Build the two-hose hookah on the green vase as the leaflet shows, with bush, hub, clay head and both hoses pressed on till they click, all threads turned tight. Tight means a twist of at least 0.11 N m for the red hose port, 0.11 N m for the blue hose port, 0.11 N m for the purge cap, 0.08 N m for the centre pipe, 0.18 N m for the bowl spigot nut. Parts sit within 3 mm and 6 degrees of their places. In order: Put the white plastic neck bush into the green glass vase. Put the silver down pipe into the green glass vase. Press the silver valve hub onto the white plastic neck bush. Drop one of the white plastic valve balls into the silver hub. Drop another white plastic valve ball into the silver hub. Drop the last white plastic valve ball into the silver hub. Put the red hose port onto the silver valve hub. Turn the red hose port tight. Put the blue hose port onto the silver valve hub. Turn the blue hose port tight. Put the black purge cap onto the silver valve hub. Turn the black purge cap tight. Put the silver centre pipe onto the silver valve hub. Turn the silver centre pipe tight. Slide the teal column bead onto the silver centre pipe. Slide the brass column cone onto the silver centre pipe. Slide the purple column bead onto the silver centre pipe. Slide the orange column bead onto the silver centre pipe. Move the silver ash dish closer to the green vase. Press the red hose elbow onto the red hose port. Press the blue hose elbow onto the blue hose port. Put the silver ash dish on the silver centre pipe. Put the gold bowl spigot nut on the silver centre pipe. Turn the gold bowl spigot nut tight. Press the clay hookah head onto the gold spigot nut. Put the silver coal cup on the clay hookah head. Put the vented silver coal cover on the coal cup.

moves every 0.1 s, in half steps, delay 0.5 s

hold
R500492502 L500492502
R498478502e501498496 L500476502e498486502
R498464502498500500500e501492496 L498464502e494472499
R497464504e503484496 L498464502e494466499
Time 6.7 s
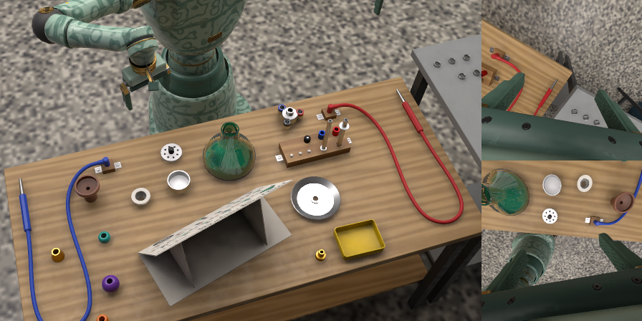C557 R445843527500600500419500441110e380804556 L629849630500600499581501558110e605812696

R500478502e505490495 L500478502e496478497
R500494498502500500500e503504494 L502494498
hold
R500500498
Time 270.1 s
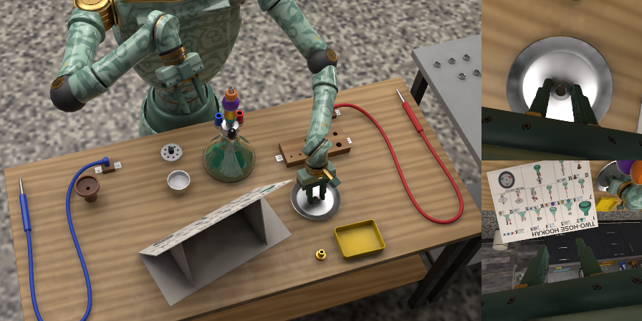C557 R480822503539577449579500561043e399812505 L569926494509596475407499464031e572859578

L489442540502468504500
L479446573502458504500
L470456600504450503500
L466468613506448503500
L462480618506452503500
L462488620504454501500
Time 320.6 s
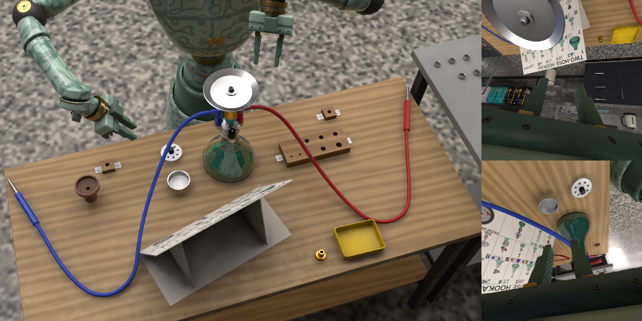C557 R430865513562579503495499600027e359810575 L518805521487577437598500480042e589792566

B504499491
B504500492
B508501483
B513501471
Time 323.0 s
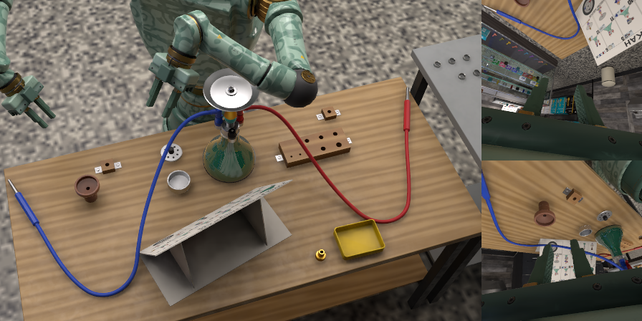C557 R374866521556579474542499591027e341810607 L456806487459577451577500436042e543792496

R501540501e496546499 L501540501e504514496
R501538501e497544500 L500536503500500500500e504512496
R500532500e496540501 L500532503e504508499
R500522503e494534503 L501520504e506502500
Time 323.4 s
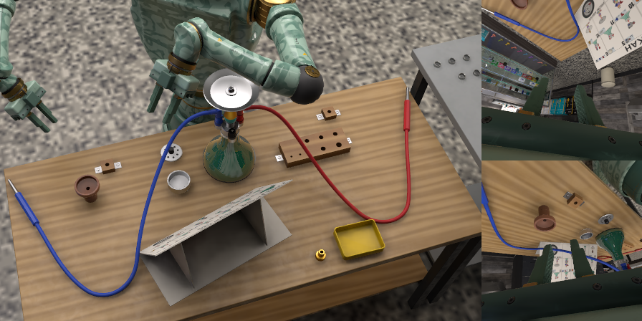C557 R374874521556579474542499591027e340821607 L456814487459577450577500436042e546790496

R501506501e497520503 L503506503500500500500e506492503
hold
hold
hold
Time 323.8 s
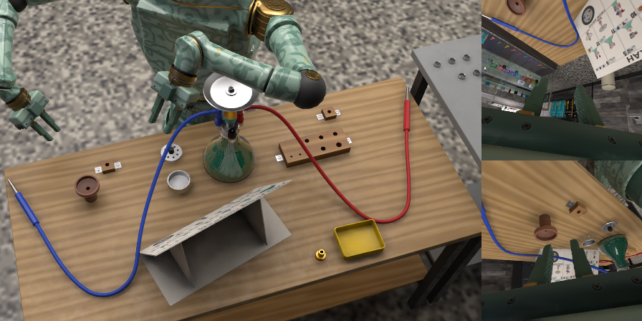C557 R374884521556579474543499591027e340830607 L456823487459577451577500436042e547793495

L500500500
L503500500500500500512
L514504497
L531510489503500497500
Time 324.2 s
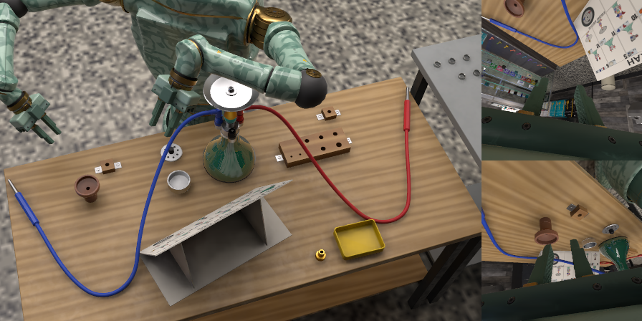C557 R374885521556579474542499591027e339833607 L456825487459577451577500436042e548792496

L554516478506500494500
L576522472509500495500
L594528465510500493500
L608532460510500490500
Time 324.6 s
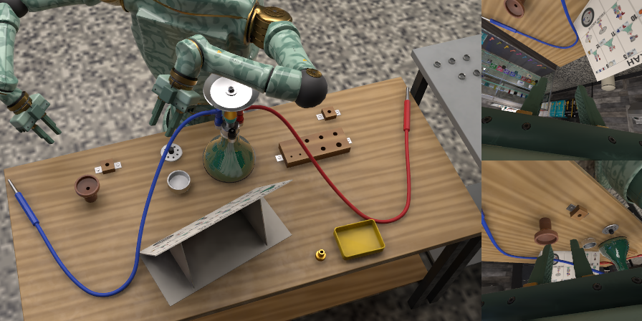C557 R374885521556579474542499591027e339833607 L456825487459577451577500436054e549792496

L610534458510500490500
L610534458510498490500
L608534460510498490500
L608534460510500490500
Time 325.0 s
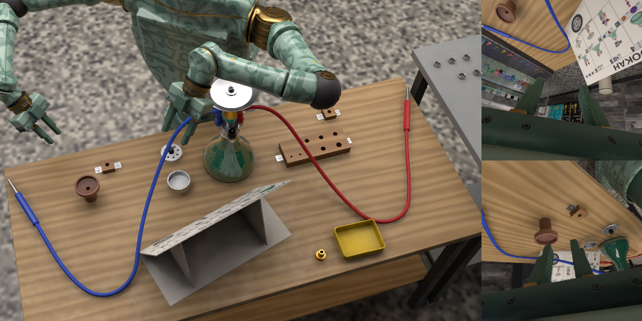C557 R374885521556579474542499591027e339833607 L470829482462580455577501436054e565799500

L610532458511500492500
L610532458511498492500
L610532458510498490500
L610532458510498490500
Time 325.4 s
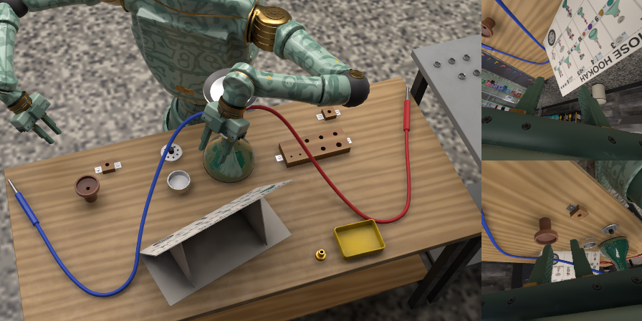C557 R374885521556579474542499591027e339833607 L494837472467586461577500436054e583807511

L608532460510498490500
L610532458509500489500
L608532457510500490500
L607540458512498489500
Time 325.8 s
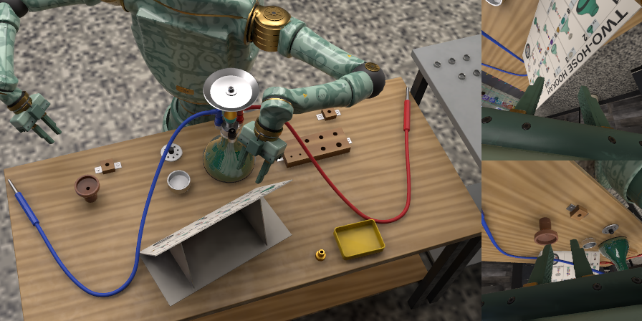C557 R374885521556579474542499591027e339833607 L519844463473591468577501437054e593812522

L600554462512498489500
L585570468512500489500
L566590476510500487500
L544604485510498487500
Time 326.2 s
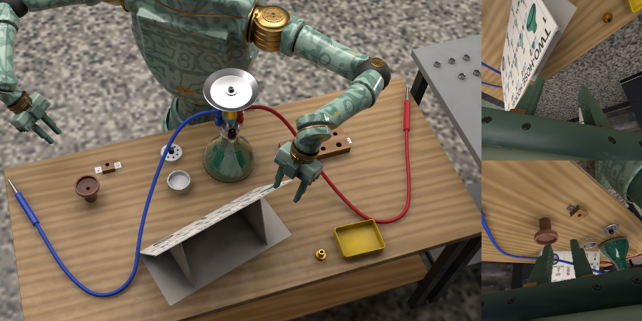C557 R374885521556579474542499591027e339833607 L543852453479595475577501437054e595814526

L524614493510498487500e479518473
L510618499510500490500
L501618501509500492500
L499616501507500490500
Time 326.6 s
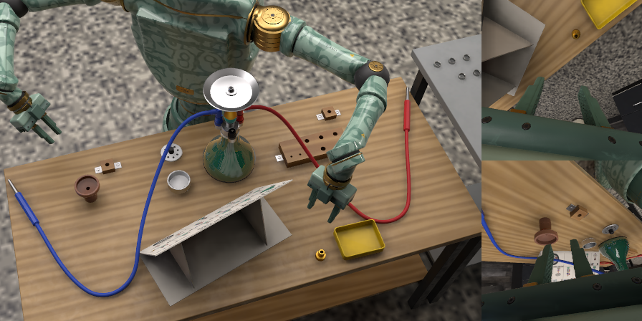C557 R374885521556579474542499591027e339833607 L564866445486598485578501437054e593817523

L499602501507500490500
L497584503507500493500
L496558501504500496500
L497534500
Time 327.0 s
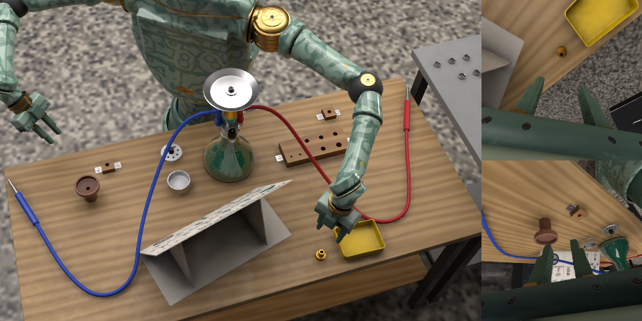C557 R374885521556579474542499591027e339833607 L569891444493600493578501437054e588822516

L497514500
hold
hold
hold
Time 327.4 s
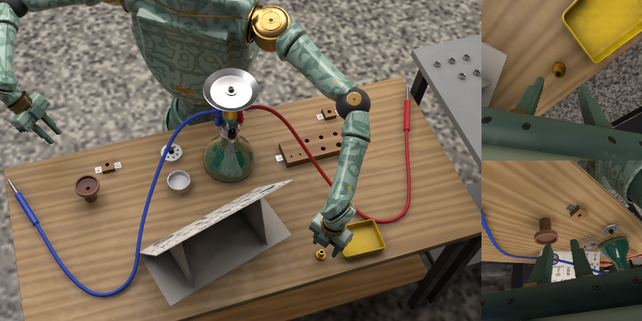C557 R374885521556579474542499591027e339833607 L570912445499600500578501438054e581830511

hold
hold
hold
L500498500
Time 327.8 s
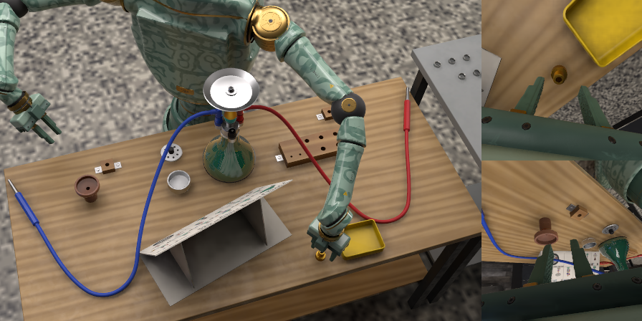C557 R374885521556579474542499591027e339833607 L569915445499600500578500438054e580831510

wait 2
L497508506501500499500
L497518511
L498530510
L500538506
L499538501
L499530501
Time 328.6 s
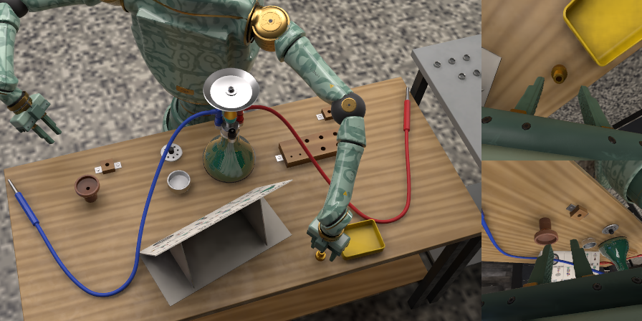C557 R374885521556579474542499591027e339833607 L569916445500600500578500438054e580831510

L499518501
L501508501
hold
L500500500
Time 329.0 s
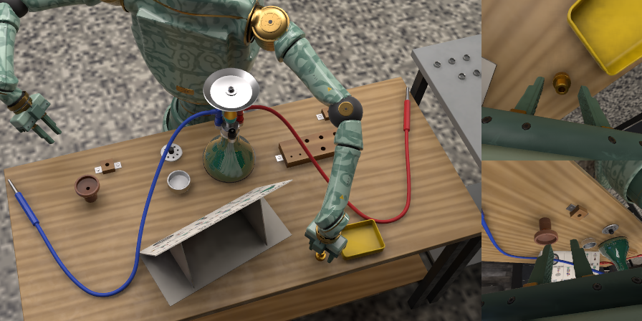C557 R374885521556579474542499591027e339833607 L569923446500600500578500438054e579834510

L500500500499498499494
hold
L500498500500500500494
hold
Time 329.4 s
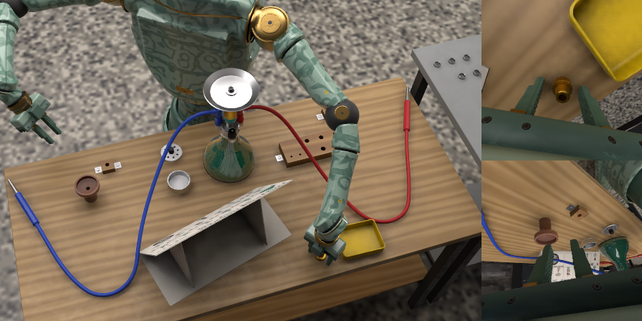C557 R374885521556579474542499591027e339833607 L569926446500600500578500438054e577836509

L500498500500500500494
hold
L501500501500500500494
hold
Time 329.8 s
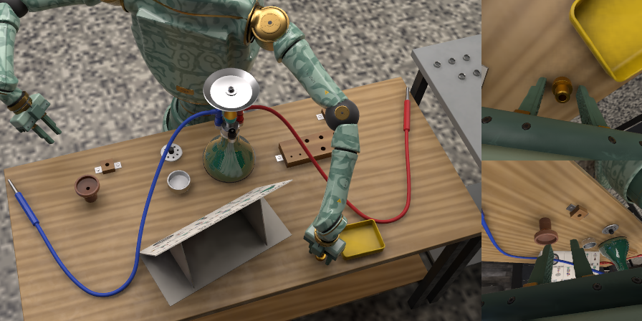C557 R374885521556579474542499591027e339833607 L569926446500600500579500438042e577836509

L499498501500500500494
L499498501
L501498501500500500494
L501488501
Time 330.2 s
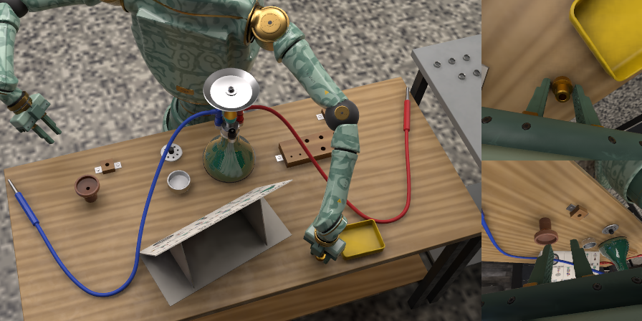C557 R374885521556579474542499591027e339833607 L569926446500600500579500438030e577836509

L500476500500500500494
R499498501 L500456500
L501434501e523462506
L501414501
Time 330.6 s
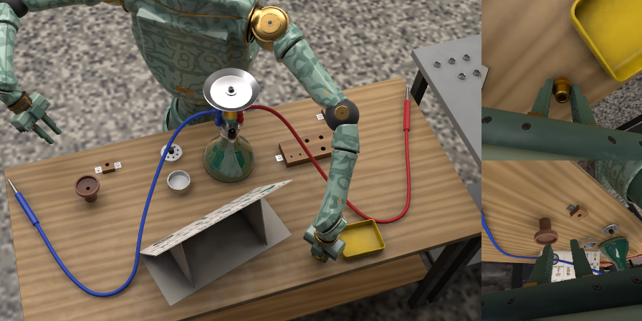C557 R374885521556579474542499591027e339833607 L569926446500600500579500438027e577836509

L500404503
L499412501
L499426501
L500448500
